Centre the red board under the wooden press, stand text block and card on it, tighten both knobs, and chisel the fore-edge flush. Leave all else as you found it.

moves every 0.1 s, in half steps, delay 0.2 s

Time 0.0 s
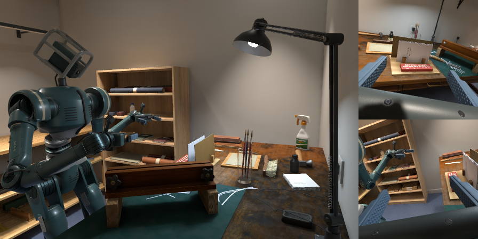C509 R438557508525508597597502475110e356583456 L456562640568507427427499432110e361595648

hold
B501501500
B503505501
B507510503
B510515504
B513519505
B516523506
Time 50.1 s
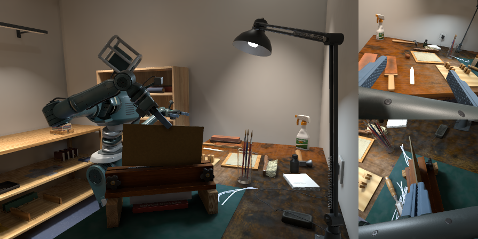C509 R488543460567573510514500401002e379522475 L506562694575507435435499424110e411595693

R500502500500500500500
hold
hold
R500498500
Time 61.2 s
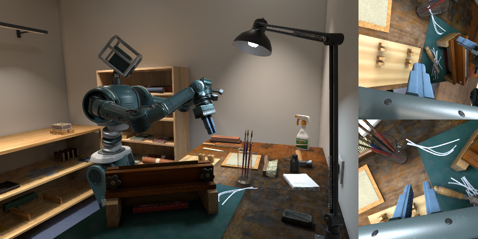C509 R536560518530593478441500420021e458539499 L543549584508584446457454422000e507538672

L537500537532500476500e504480488
L532496534529500479500
L526496529524498483500
L521494524520498488500e501488494
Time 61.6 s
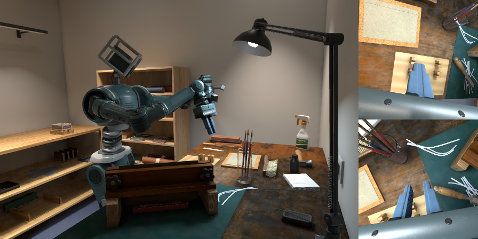C509 R535560518530593478441500420021e458539498 L551549593524592468450484415000e508533669

L517494520516500490500e500494496
L512494515511500492500e501496494
L506496510507498495500e500494500
Le501496498
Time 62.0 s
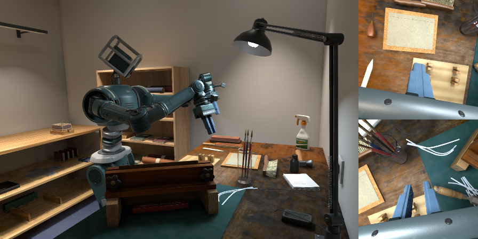C509 R535560518530593478441500420021e458539499 L555548597531593479450498413000e508531668

L502502501500500500500
hold
L500500500
R500500500
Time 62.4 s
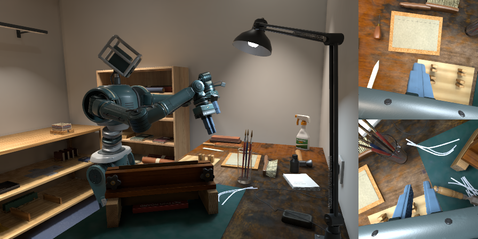C509 R535560518530593478441500420021e458539498 L555548598533593481451500413000e508531668

hold
B500500499
B501500494
B502500485
B503500474
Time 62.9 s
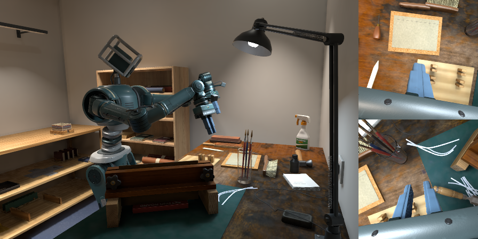C509 R535560518530593477440500420021e458539498 L555548597533593481450500413000e508531667

B504500464
B506500455
B507501447
B508501440
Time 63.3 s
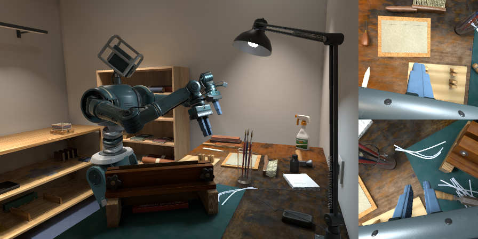C509 R527560504528593474432500427021e448539492 L555548580530593478441500419000e516531656

B509500434
B509500429
B509500425
B510500423
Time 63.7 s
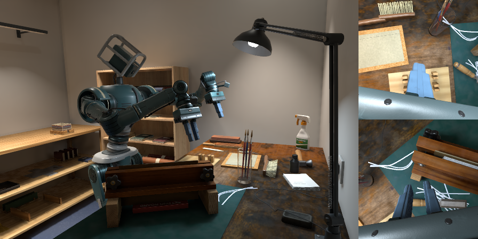C509 R507560480522593470419500442021e427539485 L551548550525593472426500432000e527531631

B510500422
B510501422
B510501423
B510500427
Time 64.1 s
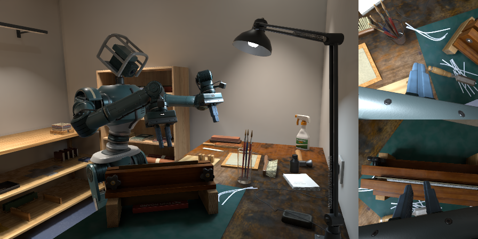C509 R474560456513593465406500465021e402539482 L534548511517593467411500454000e533531600

B509500432
B508500437
B507500443
B506500451
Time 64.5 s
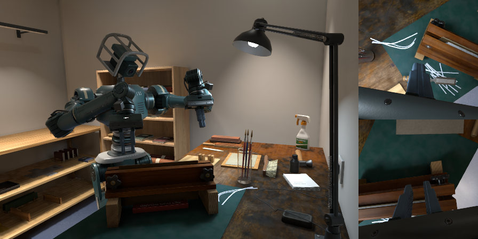C509 R448560444507593463401500483021e379539484 L518548488511593464404500472000e532531571

B505500461
B504501470
B502501480
B501500490
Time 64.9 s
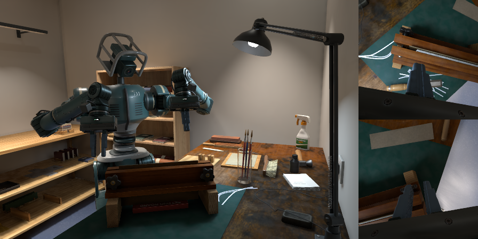C509 R429560439502593462400500496021e366539487 L504548474506593463401500484000e529531555

hold
hold
hold
hold
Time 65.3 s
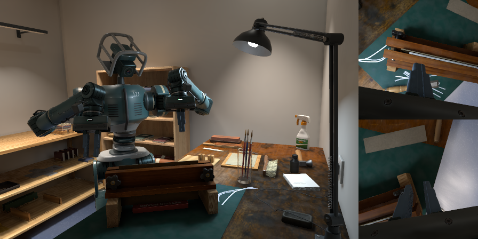C509 R427560439501593462400500498021e364539488 L502548472505593463401500486000e528531553

hold
R521506502500496500500 L511512488
R548512507500492500500 L524526472
R572516508500488500500 L538540457
R584520507500486500500 L546548445500498500500
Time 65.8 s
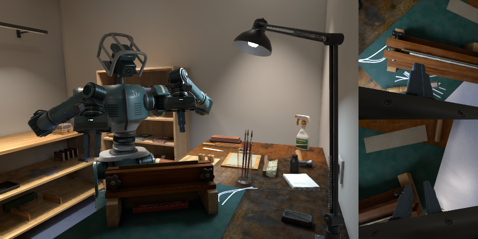C509 R432562440502593463400500495021e367539488 L504551469505593463401500486000e528532552

R574518509500486500500 L548550441
R554512508500490500500 L546548445
R528506503 L536540456
L526528466
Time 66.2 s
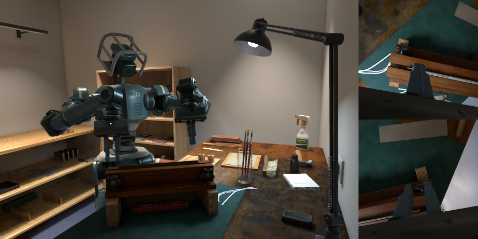C509 R446565441505593463401500486021e379539489 L513560459505593463401500485000e523533548

L514514482498498499500
hold
hold
hold
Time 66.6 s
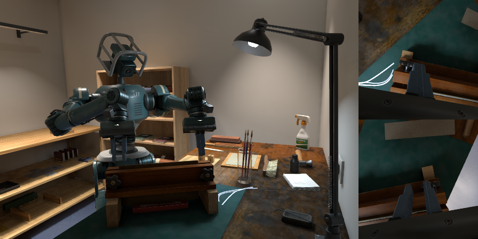C509 R449565441506593463401500485021e380539489 L518566453506593463401500484000e520533546

R491510500511500501479 L510528498511502501500
R482520500517502502500 L518556496519502503500
R485524499513502502500 L517564497513502502500
R489524499 L518558500
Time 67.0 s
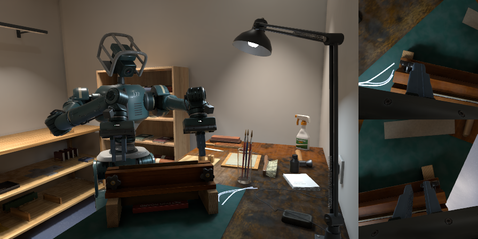C509 R447567442505595468401500485015e380539489 L520570453505595468401500485000e516533543

R491522500 L533540506
R490526497 L548530511
R489544495 L554542509
R491554495 L539542507
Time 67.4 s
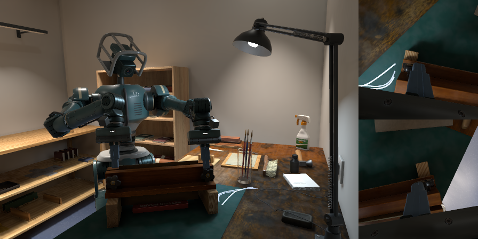C509 R444572442505596471401500486000e378542489 L523577453504595469401499486000e517535544

R512540499 L493498501
R526532502 L456442493
R529530501 L451468491
R522520500 L471526494
